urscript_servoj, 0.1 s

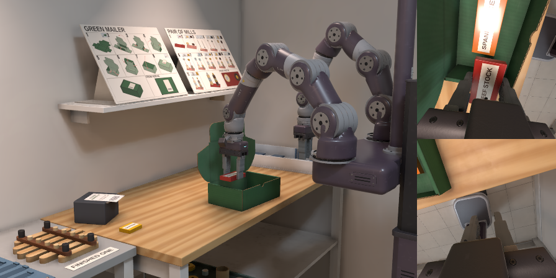R joints 6 19 22 116 0 23 -6, 380 -222 151, 0 0 -100, 0 -100 0, 28. L joints -14 38 22 83 0 37 -76, 496 85 119, 1 0 -100, -100 0 -1, 49. Torso joints 789. Base. Camera -600 1533 574, 63 -75 -18, -77 -64 0
servoj([0.1043, 0.3233, 0.3873, 2.0237, 0.0063, 0.4043, -0.1067]) # right
rq_move(178) # right
servoj([-0.2363, 0.6660, 0.3755, 1.4481, -0.0069, 0.6419, -1.3257]) # left
rq_move(123) # left
set_torso([0.789])
set_base([0.000, 0.000, 0.0000])

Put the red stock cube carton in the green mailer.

servoj([0.1050, 0.3234, 0.3874, 2.0237, 0.0088, 0.4043, -0.1097]) # right
servoj([-0.3426, 0.7305, 0.3426, 1.3653, -0.0008, 0.6867, -1.2307]) # left
rq_move(129) # left
set_base([0.000, 0.000, -0.0001])
